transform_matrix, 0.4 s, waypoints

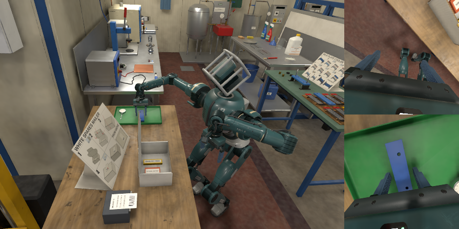R 370 -487 821, 11 22 -97, 89 -46 0, 59. L 369 241 994, 0 0 -100, 0 -100 0, 110. Base. Camera 1006 744 1721, -51 -67 -55, -81 58 5
right matrix: 0.452 0.886 0.109 0.370 0.858 -0.465 0.217 -0.487 0.243 -0.004 -0.970 0.821; gripper: 0.059
left matrix: 1.000 0.000 0.000 0.369 0.000 -1.000 0.000 0.241 0.000 0.000 -1.000 0.994; gripper: 0.110
base: 0.000 0.000 0.000

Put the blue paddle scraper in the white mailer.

right matrix: 0.452 0.886 0.109 0.370 0.859 -0.464 0.217 -0.488 0.243 -0.004 -0.970 0.820; gripper: 0.038
